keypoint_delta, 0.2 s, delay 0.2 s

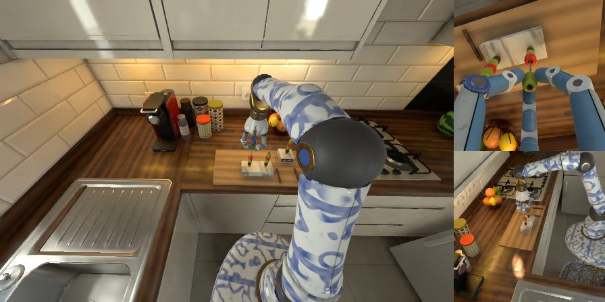R 111 450 460, 0 100 0, -70 0 72, 15, tips 0 -15 146, 14 8 146, -13 7 146. Base. Camera 1547, 0 72 69, 100 0 0

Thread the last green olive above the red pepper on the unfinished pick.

R499511501490500510510500490t500503498i496498498m504499499 B500500500
